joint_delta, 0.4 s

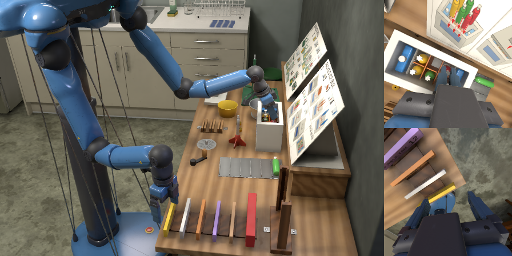R joints 4 16 98 0 -114 -4, 519 -248 116, 0 0 -100, 0 -100 0, 94. L joints 21 27 85 -5 -87 16, 629 449 155, 35 23 -91, 61 -79 4, 10. Torso joints 761. Base. Camera 1141 -1042 1063, -45 72 -53, 86 52 -3

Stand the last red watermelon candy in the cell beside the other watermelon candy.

L500494483500522502515 B500500500
